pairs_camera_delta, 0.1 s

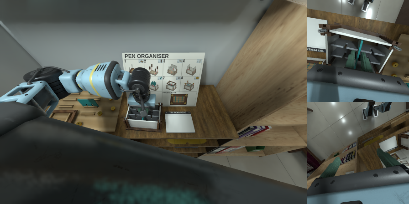R 366 64 180, 0 60 80, -97 -21 15, 110. L -47 52 529, -1 59 81, -100 -7 4, 18. Base. Head 15 53. Camera 542, 0 -60 -80

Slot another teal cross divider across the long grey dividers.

R: position x=+0 y=+0 z=+0 | L: position x=-6 y=-24 z=-28 rotation rx=+0.1 ry=-1.0 rz=-1.4 grip=+10 | base forward=+0 left=+0 turn_left=+0.0
